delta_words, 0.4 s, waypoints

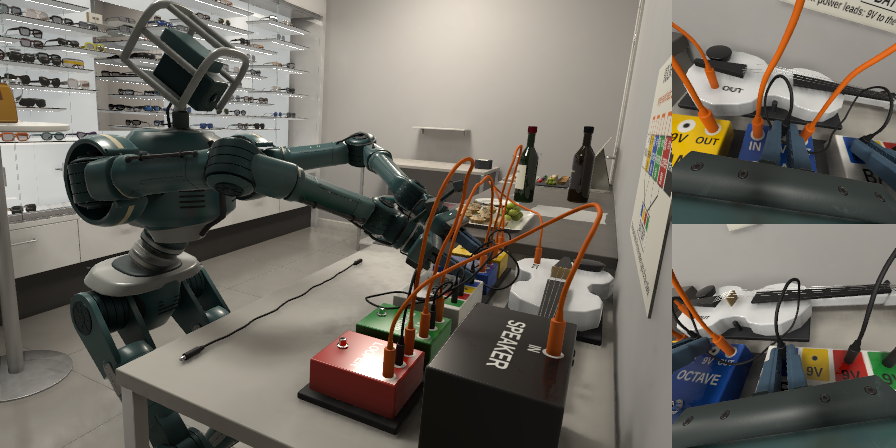R 269 288 884, 85 49 -20, -22 -1 -98, 9. L 331 273 996, 72 50 -49, -56 0 -83, 9. Base. Camera 1179, 1 22 98, 100 -4 0

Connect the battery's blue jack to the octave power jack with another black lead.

R down 4 tipaway 0 close 9 L right 1 down 15 close 9 B500500500
